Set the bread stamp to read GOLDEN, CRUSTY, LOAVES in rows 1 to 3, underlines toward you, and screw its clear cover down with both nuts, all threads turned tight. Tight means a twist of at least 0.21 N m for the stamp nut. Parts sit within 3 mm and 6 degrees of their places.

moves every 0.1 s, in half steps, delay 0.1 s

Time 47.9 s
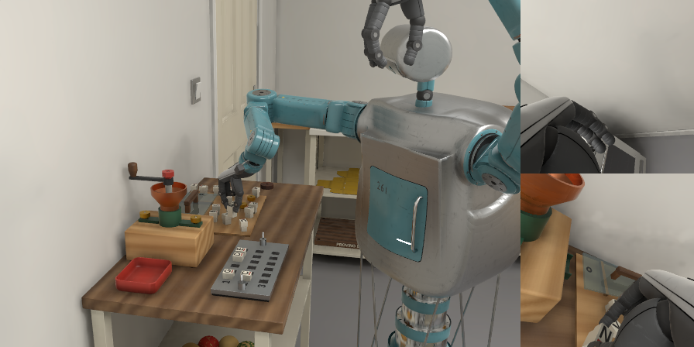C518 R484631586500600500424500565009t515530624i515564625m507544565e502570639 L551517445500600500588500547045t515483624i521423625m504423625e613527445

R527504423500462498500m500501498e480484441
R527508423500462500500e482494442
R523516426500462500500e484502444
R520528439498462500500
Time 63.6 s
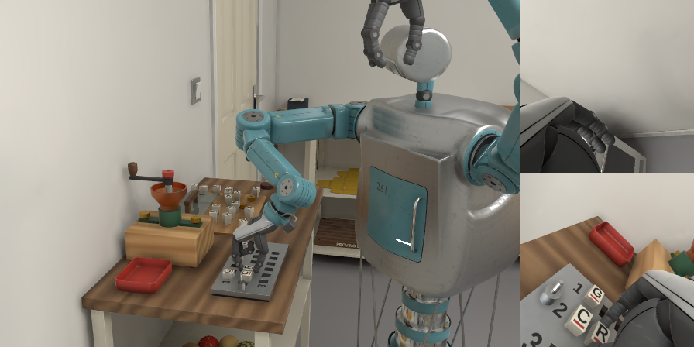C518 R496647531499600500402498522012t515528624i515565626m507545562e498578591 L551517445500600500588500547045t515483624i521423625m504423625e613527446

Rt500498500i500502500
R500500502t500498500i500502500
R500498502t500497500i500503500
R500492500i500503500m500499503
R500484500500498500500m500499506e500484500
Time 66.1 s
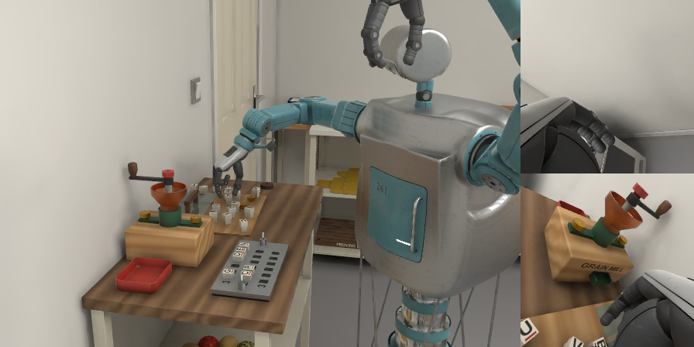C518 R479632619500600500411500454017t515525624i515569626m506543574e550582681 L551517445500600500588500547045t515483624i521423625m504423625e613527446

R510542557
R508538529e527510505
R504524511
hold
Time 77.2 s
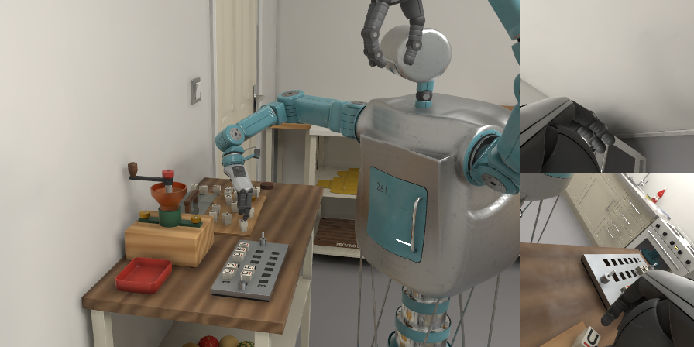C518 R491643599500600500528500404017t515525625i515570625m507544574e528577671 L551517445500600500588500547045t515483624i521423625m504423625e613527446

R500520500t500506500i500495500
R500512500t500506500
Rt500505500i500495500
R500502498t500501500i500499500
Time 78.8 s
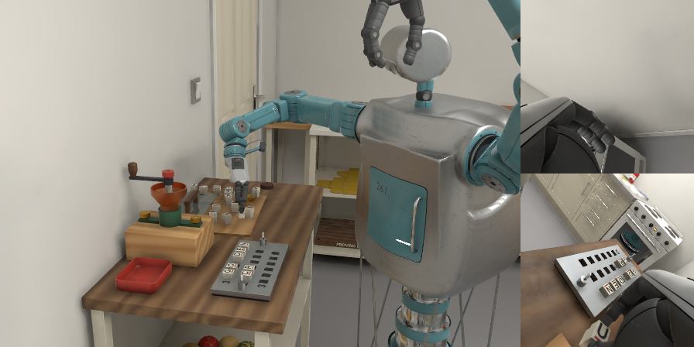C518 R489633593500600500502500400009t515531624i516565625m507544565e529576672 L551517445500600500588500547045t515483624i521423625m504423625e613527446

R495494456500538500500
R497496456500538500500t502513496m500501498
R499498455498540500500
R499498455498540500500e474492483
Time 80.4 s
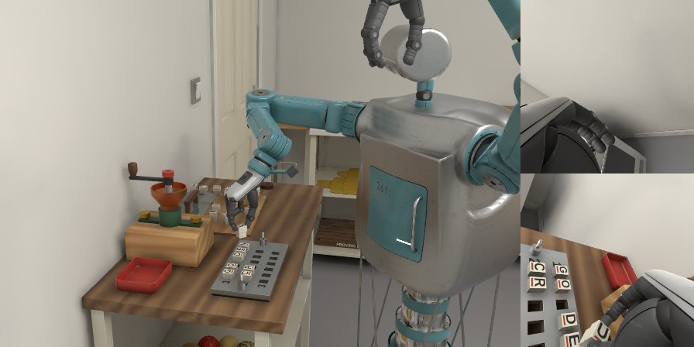C518 R491632555500600501410500456009t516531624i516565625m507545562e500571636 L551517445500600500588500547045t515483624i521423625m504423625e613527445

R516504458500538500500
R516506458500538500500
R516508458500538500500
R517512462500538500500
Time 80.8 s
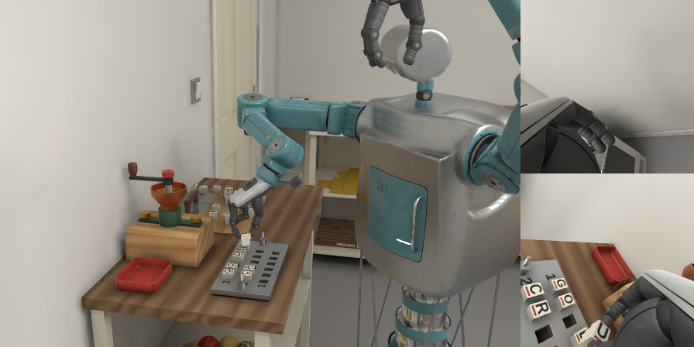C518 R494633546500600500402500482009t516531624i516565625m507545562e496573617 L551517445500600500588500547045t515483624i521423625m504423625e613527445

R515514466500538500500e496510421
R515518472500538500500e499510429
R512520479500538500500e503502436
R508526488500530500500e504500452
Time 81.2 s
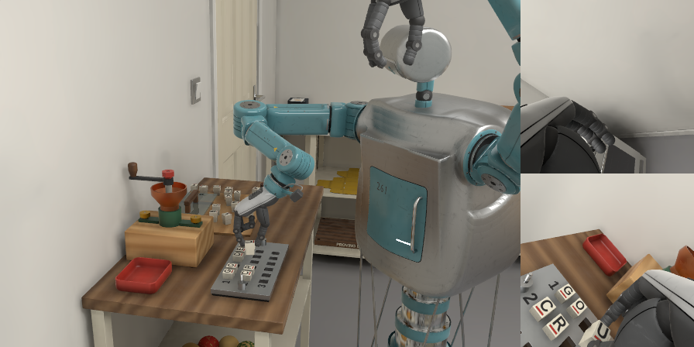C518 R498637539500600500401500514009t516531624i516565625m507545562e496575602 L551517445500600500588500547045t515483624i521423625m504423625e613527446

R503532495500516500500e505508473
R502530500500506500500e502512489
R500516500
Rt501512497i501487496
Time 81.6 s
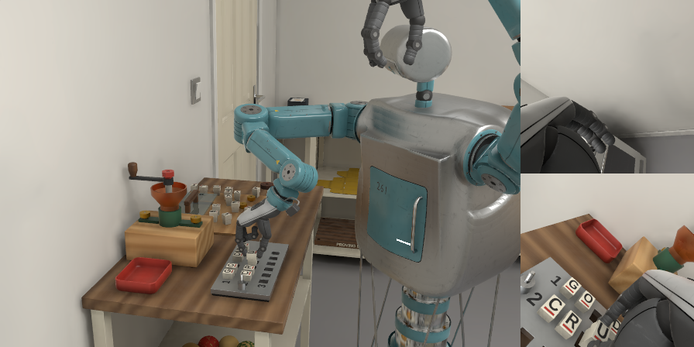C518 R498642539500600500402500521009t516531624i516565625m507545562e496576598 L551517446500600500588500547045t515483624i521423625m504423625e613527446

hold
hold
R498502500498498502500
R498504498499496504500
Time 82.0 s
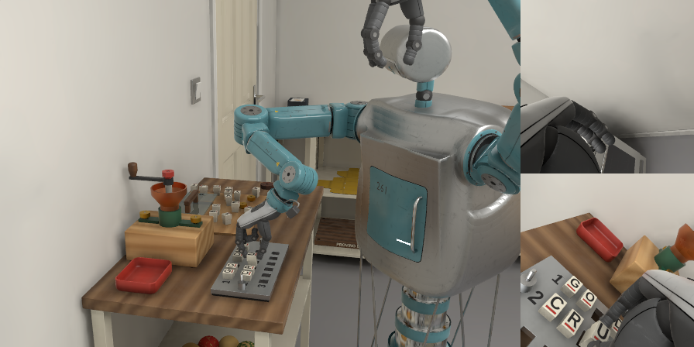C518 R498642538499600500402499521009t515531624i515564625m507545562e496576598 L551517445500600500588500547045t515483624i521423625m504423625e613527445

R500506498
R500506500
R500508500
R500510500
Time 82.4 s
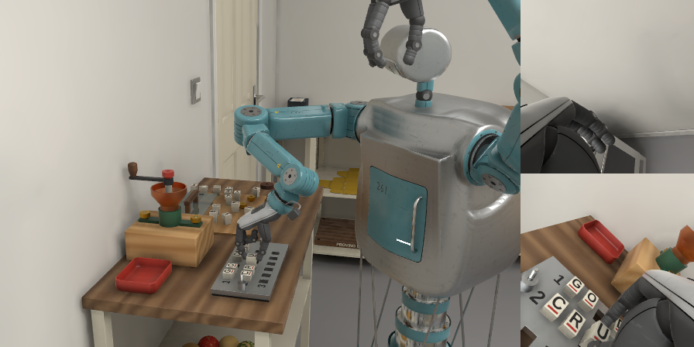C518 R498643538498600500402498519009t515531624i515564625m507545562e496577598 L551517445500600500588500547045t515483624i521423625m504423625e613527445

R500508500
hold
hold
hold
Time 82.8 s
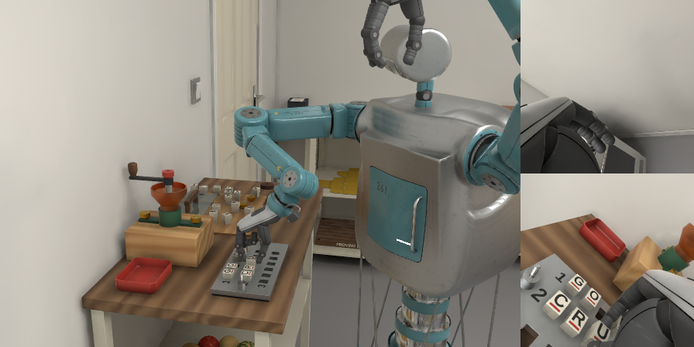C518 R498645538498600500402498519009t515531624i515564625m507545562e496578598 L551517445500600500588500547045t515483624i521423625m504423625e613527445

R500508500
R500516500
R500514500
R500508500t501509497i502491497
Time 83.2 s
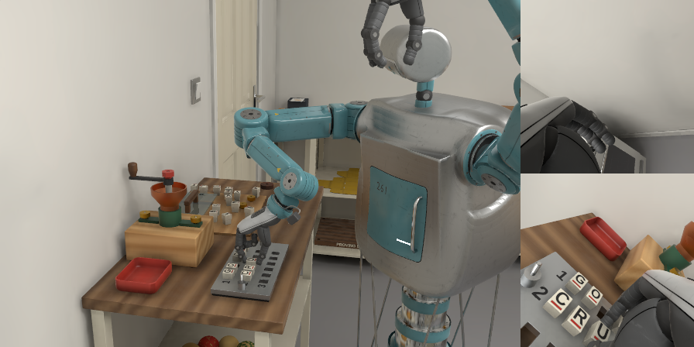C518 R498647538498600500402498519009t515531624i515564625m507545562e496579598 L551517445500600500588500547045t515483624i521423625m504423625e613527445

Rt500503499i500497499
R500502500t500499500i500501500
Rt500499500i500501500
Rt500498500i500502500
R500500500t500498500i500502500
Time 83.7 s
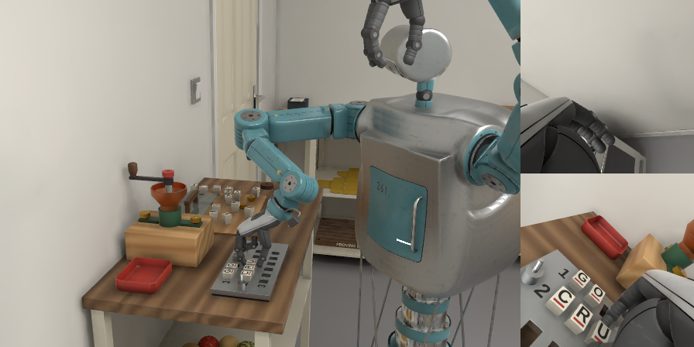C518 R498648538498600500402498519013t515528624i515567625m507545562e496579598 L551517445500600500588500547045t515483624i521423625m504423625e613527445

R500496500t500497500i500503500
R500490500t500496500i500502500m500499503
R500484500t500497500m500498507
R498472500500498500500m500498507
R497460505500494500500m500500506
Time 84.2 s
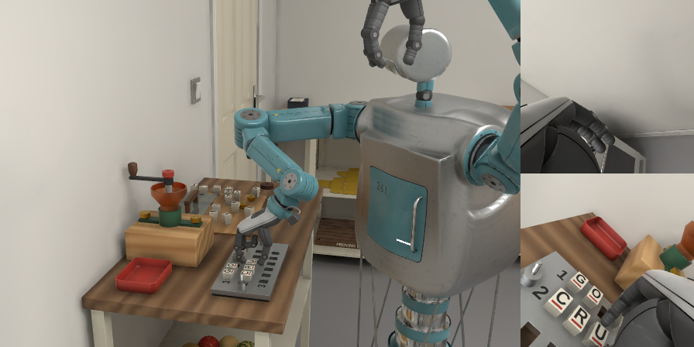C518 R498645538498600500402498519017t515525624i515569625m507543567e496578598 L551517445500600500588500547045t515483624i521423625m504423625e613527445

R487448525500486500500m500500503
R477444548500478500500m500500502e495452583
R468452574500472500500m500500502
R466466593502472500500m500500502
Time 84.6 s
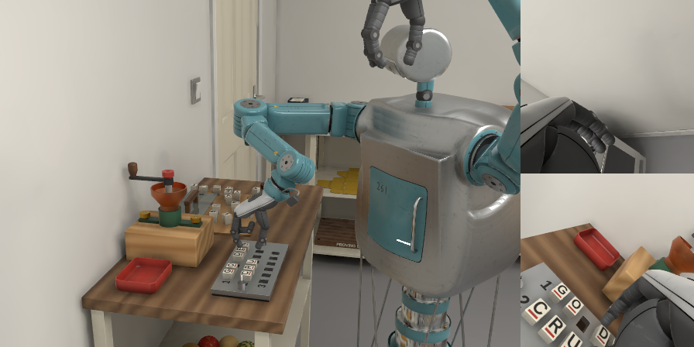C518 R494634545498600499400498507017t515524624i515569625m507543571e496569614 L551517445500600500588500547045t515483624i521423625m504423625e613527446

R468480603502472498500
R473488606500472498500m499501502
R477492607500472500500e568506649
R482494608500474500500e585508646
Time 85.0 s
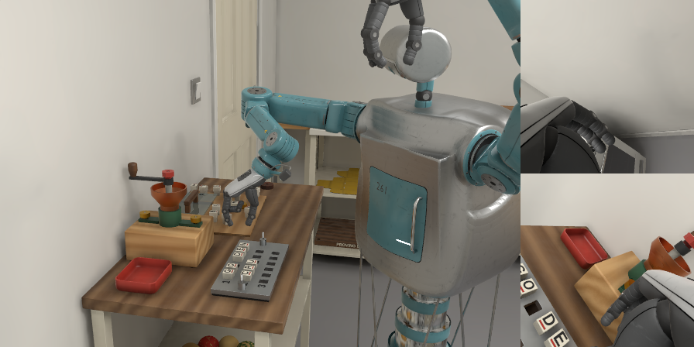C518 R488630570499600499401499484017t515524624i515570625m506543574e505569646 L551517445500600500588500547045t515483624i521423625m504423625e613527445

R484496610500474500500
R488500611500472500500
R490500610502472500500
R495502611502472500500
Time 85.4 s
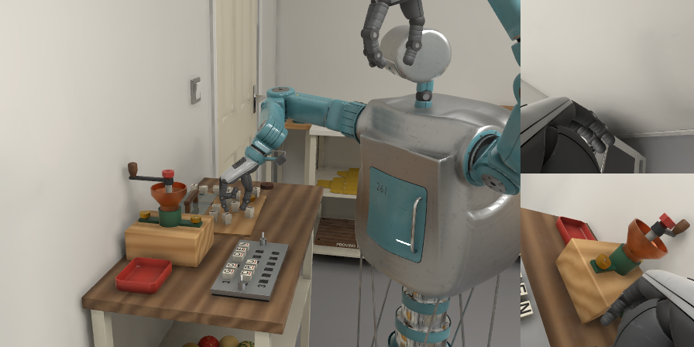C518 R485630590499600499406499467018t515524624i515570625m506543574e529576672 L551517445500600500588500547045t515483624i521423625m504423625e613527446

R498502611502474500500
R501504612500474500500
R505506611500472500500e610522530
R507506611502472502500e598520520
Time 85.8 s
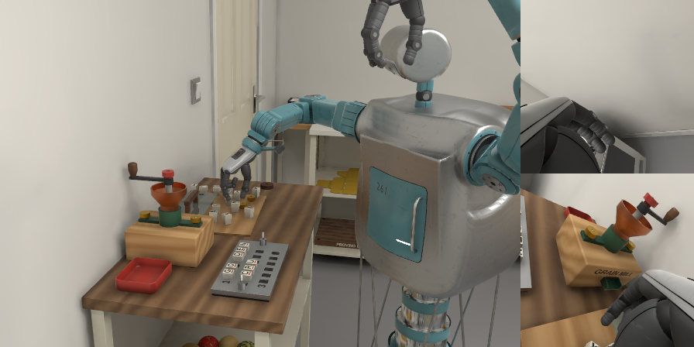C518 R485630613500600499414499449018t515524624i515570625m506543574e555582683 L551517445500600500588500547045t515483624i521423625m504423625e613527446

R511506610502472502500e580518512
R516506609502470500500e567516507
R520508608502470500500e555516501
R524510607502470500500e545516499
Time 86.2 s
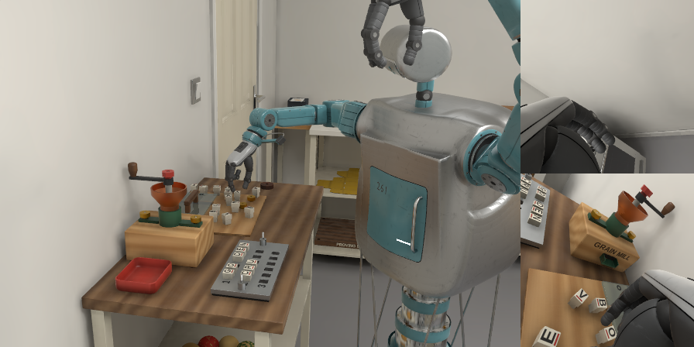C518 R488632639500600499428499431018t515524624i515570625m506543574e571586684 L551517445500600500588500547045t515483624i521423625m504423625e613527445

R528512606502472500500e534514497
R531512602502472500500e524512497
R534516595502472500500e516512497
R534520583502470500500
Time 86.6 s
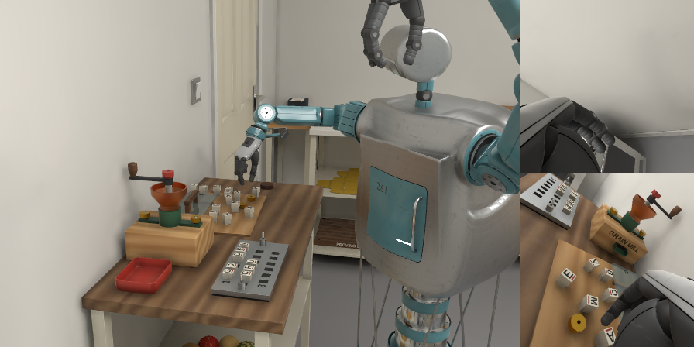C518 R494634658500600499441499419018t515524624i515570625m506543574e577589683 L551517445500600500588500547045t515483624i521423625m504423625e613527446

R527524560502472500500
R520524537502474500500
R510514518502482500500
hold
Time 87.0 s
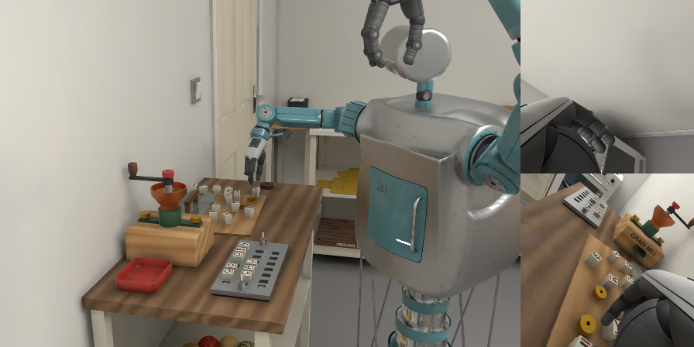C518 R499638670500600499458499409018t515524624i515570625m506543574e576590683 L551517445500600500588500547045t515483624i521423625m504423625e613527446

hold
hold
R502516502
R502528502
